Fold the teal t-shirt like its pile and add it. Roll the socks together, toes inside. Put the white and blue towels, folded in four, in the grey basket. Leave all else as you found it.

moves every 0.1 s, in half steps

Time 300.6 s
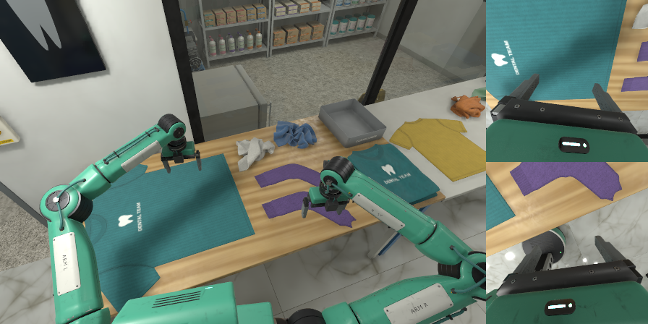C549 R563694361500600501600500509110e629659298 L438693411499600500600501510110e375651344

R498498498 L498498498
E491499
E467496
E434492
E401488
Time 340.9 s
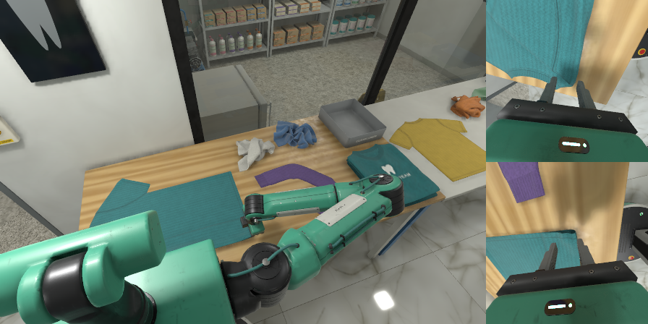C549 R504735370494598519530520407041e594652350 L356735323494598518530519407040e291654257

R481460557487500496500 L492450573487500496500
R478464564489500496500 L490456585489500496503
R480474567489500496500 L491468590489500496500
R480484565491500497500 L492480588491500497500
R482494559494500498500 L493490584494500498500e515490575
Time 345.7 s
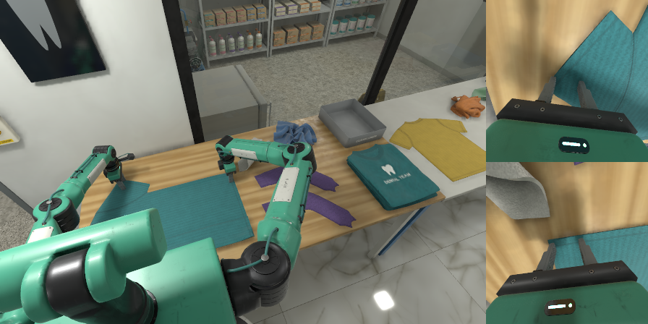C549 R478750446500600500531500405043e544660389 L348749438500600500530500405044e355672347

R499504497 L501504492
R499506497
hold
R499504497
R499504497500500500503
hold
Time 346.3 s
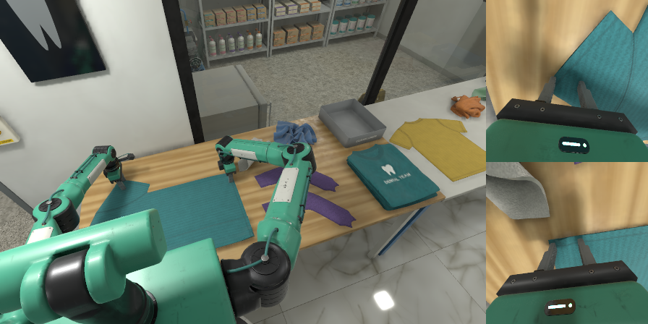C549 R478750446500600500531500405045e544660389 L348749438500600500530500405044e355672347

hold
R499504497500500500497
hold
hold
hold
R499504496500500500497 L501504492498500499496
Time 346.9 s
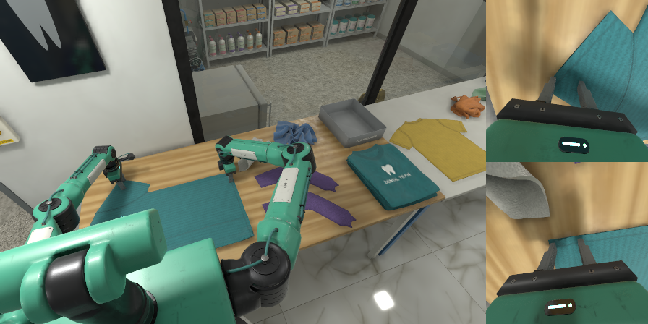C549 R478750446500600500531500405044e544660389 L348749438500600500530500405044e355672347

R500504494 L501504490
R502504494500500500496 L502504488500500500495
R501504492 L502504488
R501504492500500500495 L502504488498498499495
R503504492
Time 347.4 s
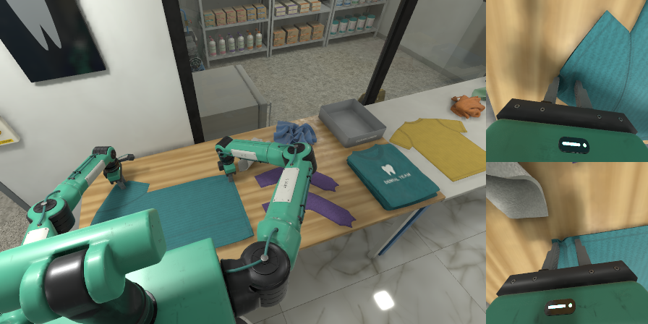C549 R478750445500600501531500405032e545660389 L348749437500600501531501405031e352671346

R503506492500500500495 L501504490498500499496
R503504491 L502504488
R503504492498500499495 L502504488500500500495
R503506492 L502504488
R503506492500500500496 L502504488498500499495
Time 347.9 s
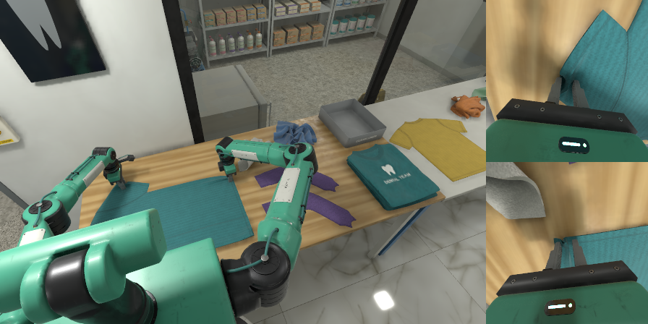C549 R478750444500600500531500405022e545660389 L349749436500600501531501405022e349671344

R503504491
R503504492500500500495 L503506491498500499495
R503506492 L504506489
R503506492500500500496 L502504488500500500496
R503506492
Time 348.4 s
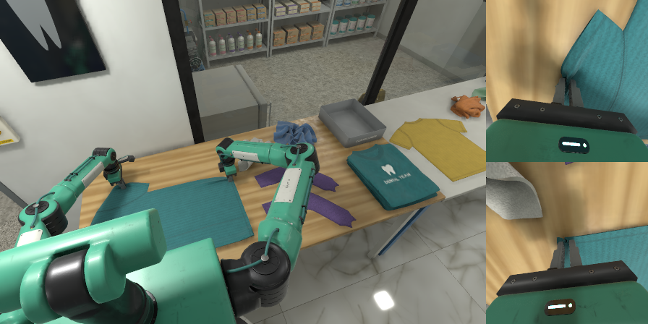C549 R478750443500600501531501405011e547659388 L349749434500600500531500405009e347671343

R503504492498500499497 L501506490498500499497
R503504491
R503506492 L501506490
R503506492 L502504488
R503506492
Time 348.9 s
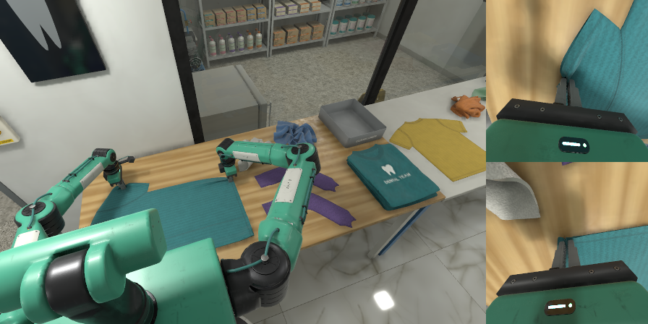C549 R479750442500600500531500405006e547659388 L350749433500600500531500405004e345670343

L501506492
R502504494
hold
hold
hold
hold
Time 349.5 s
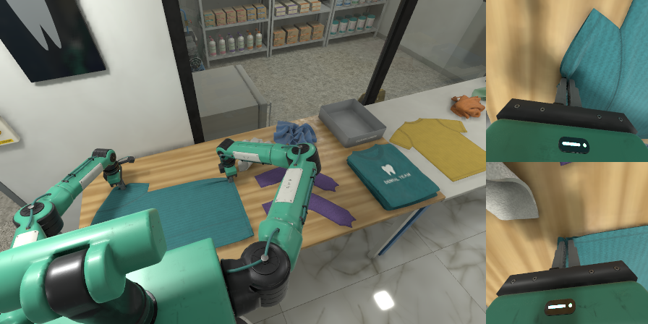C549 R479750442500600500531500405006e548659388 L350749433500600500531500405004e345670342

R501502496503500499500 L500498494500500500500
R501500496 L500488494502500501500
R501494496504500501495 L501474492504500501500
R502490494506500502500 L501462490506500502500
R503484492506502502500 L502454488508500503500
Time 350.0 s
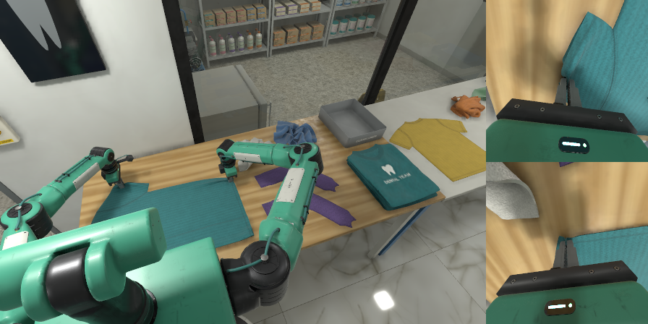C549 R479749441499600504531504405003e549658387 L350744432499600504531504405004e339667340

R502480494508502503500 L503452484508500503500
R500482494508500503500 L504452480508500503500
R503484492508500503500 L507454479508500503500e468470481
R503484491508500503500 L508456475508500503500
R504482489508500503500 L508456469508500503500
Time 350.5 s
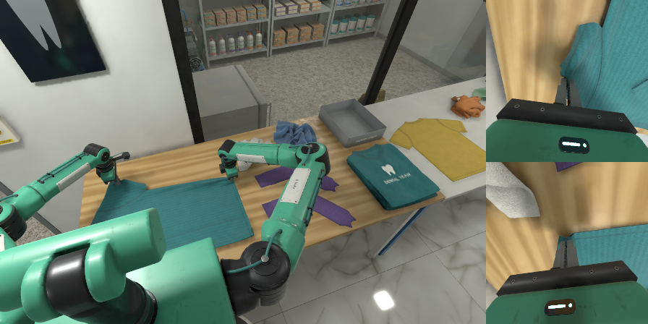C549 R480745440497599510530510405003e554656385 L351733427496599510531511405004e328659333

R504484489508500503500 L510458465508500501500
R502486488508500503500 L510462463508500501500
R503486486508500503500 L511466461506500502500
R503486486508500503500 L511468461506500502500
R503488486508500503500 L513470460506500502500e478480478
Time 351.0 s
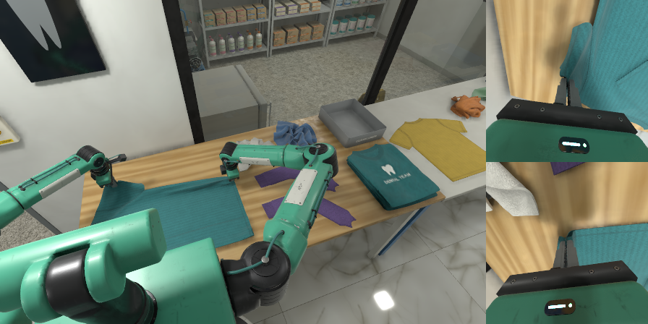C549 R481741437494598518530518406003e559654383 L355722416494598518530519407004e318653325

R505488485506500502500 L512472458508500503500
R505490485506500502500 L513476454508500503500
R503492484508500503500 L513480454506500502500
R503490484508500503500 L513480456506500502500
R505490485506500502500 L513482454506500502500
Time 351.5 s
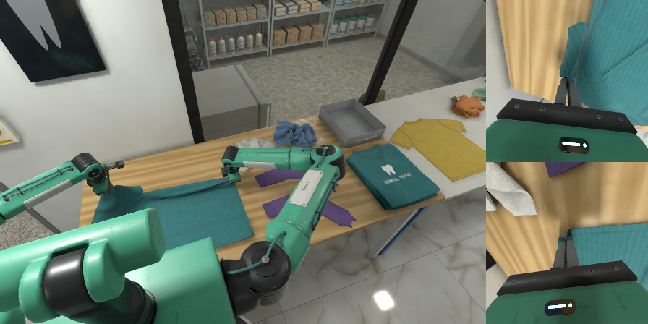C549 R482738433492597523530525408003e564653380 L359716405491597525530526408004e311649316

R505492485506500500500 L514486452506500502500
R505492485508500501500 L517488451506500502500e483490475
R503494484508500503500 L514490452506500502500e483492475
R503494484506500502500 L514490452506500502500e486496478
R505496485506500502500 L514496452506500502500e486500478
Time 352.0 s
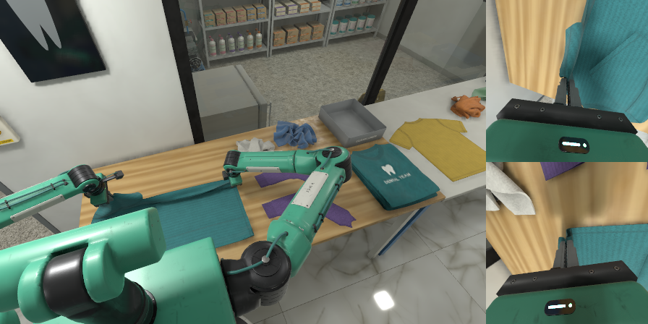C549 R483737429491595529529530409003e568653377 L363714392490595530529532410004e306647309

R505498485508500503500 L517500451508500503500e485502476
R504500482508500503500e511504491 L517502451508500503500e490504480
R504498482506500502500 L515502450506500502500e488506479
R505496485506500502500 L514502452506500500500e488504479
R505500485506500502500 L514508452506500502500e492508485
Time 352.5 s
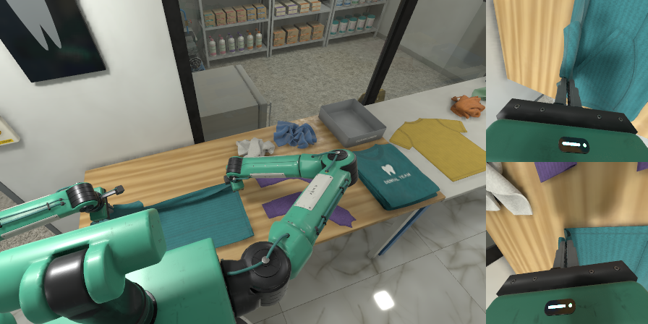C549 R484737425489593535529536411003e572653374 L367715379488592537529539412004e302648302

R503498484508500503500 L515508455508500503500e494508487
R505502485508500503500 L516512453508500503500
R505502485508500503500 L514514452506500502500
R503504484508500503500 L513518454506500502500
R503504484508500503500 L514522458508500503500
